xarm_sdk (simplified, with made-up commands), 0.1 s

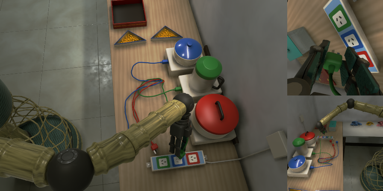R 872 -484 156, -21 -58 -79, 83 33 -46, 33. Camera 661 -609 1092, 14 41 -90, 95 -32 1
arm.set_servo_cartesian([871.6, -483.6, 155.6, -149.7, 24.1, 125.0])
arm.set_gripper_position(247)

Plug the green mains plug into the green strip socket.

arm.set_servo_cartesian([852.1, -489.1, 143.0, -161.6, 25.5, 107.5])
arm.set_gripper_position(177)
